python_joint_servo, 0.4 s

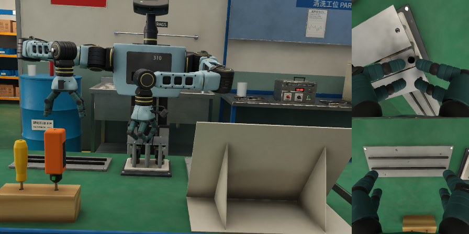R joints 108 74 -103 123 96 -91 -42, 397 -284 180, 0 0 -100, 0 100 0, 109, tips 18 -62 131, 19 63 131, -19 63 131, -19 -62 131. L joints 80 15 -86 88 -100 91 47, 461 1 101, 0 0 -100, 91 -42 -1, 13, tips 18 15 109, 19 -15 109, -19 -14 109, -19 14 109. Torso joints 741. Base. Camera 1563 62 415, -98 4 -19, 4 100 5
right.servo_j([1.890, 1.285, -1.806, 2.138, 1.684, -1.583, -0.727])
right.gripper.move(0.109)
right.move_thumb(0.018, -0.062, 0.131)
right.move_index(0.019, 0.063, 0.131)
right.move_middle(-0.019, 0.063, 0.131)
right.move_ring(-0.019, -0.062, 0.131)
left.servo_j([1.394, 0.269, -1.501, 1.529, -1.741, 1.589, 0.819])
left.gripper.move(0.013)
left.move_thumb(0.018, 0.015, 0.109)
left.move_index(0.019, -0.015, 0.109)
left.move_middle(-0.019, -0.014, 0.109)
left.move_ring(-0.019, 0.014, 0.109)
torso.move(0.741)
base.move(0.000, 0.000, 0.000)

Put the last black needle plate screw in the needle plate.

right.servo_j([1.891, 1.283, -1.806, 2.140, 1.684, -1.584, -0.724])
right.move_middle(-0.019, 0.062, 0.131)
left.servo_j([1.407, 0.444, -1.469, 1.728, -1.712, 1.622, 0.888])
left.move_ring(-0.019, 0.015, 0.109)
